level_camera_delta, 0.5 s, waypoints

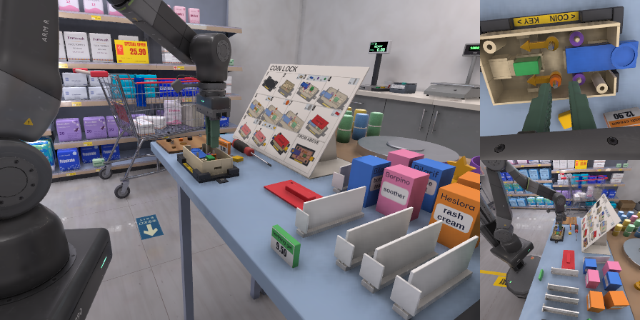R -67 199 705, 0 100 0, -48 0 88, 18. Base. Camera 266, 1 33 94, 100 -3 0

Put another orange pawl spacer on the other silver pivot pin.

R396493671 B500500500
